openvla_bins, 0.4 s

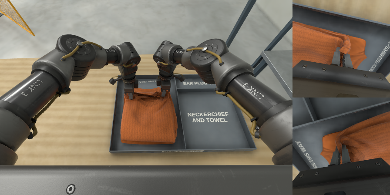R 100 -23 836, 0 66 76, 0 76 -66, 7. L -86 -8 822, 0 65 76, 1 -76 65, 9. Base. Head 0 58. Camera 748, 0 -53 -85

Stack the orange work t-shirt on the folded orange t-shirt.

128 128 129 130 129 128 13 128 127 129 130 128 128 12 128 128 128 128 128
